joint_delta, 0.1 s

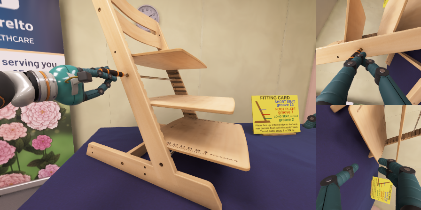R joints 33 104 -52 120 -1 -12 96, 493 -389 239, 83 25 -50, 47 15 87, 46, tips 0 -32 145, 12 31 147, -12 31 146. L joints 35 45 -21 115 16 -28 48, 596 149 364, 88 -47 4, -6 -18 -98, 2, tips 0 -13 144, 12 -13 156, -12 -50 156. Torso joints 484. Base. Head 0 9. Camera 201 1 360, 99 0 -15, 0 -100 0

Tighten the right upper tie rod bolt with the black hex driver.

R498499500499498501501500t500500500i500500500m500500500 L514511491498516499500515t500505501i500487501m500491498 B500500500
